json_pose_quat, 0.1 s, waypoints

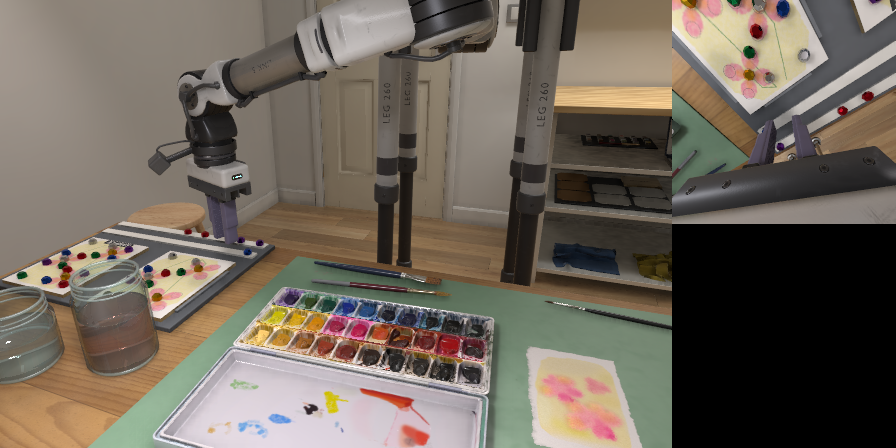R 537 -344 46, -1 0 -100, -48 -88 0, 23. Base. Camera 1180 48 350, -88 -28 -37, -29 96 -3
{"arm": {"position": [0.537, -0.344, 0.046], "rotation": [0.001, 0.969, -0.249, -0.005], "gripper": 0.023}, "base": [0.000, 0.000, 0.000]}

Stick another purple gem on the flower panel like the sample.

{"arm": {"position": [0.513, -0.341, 0.043], "rotation": [-0.001, 0.968, -0.250, -0.005]}}
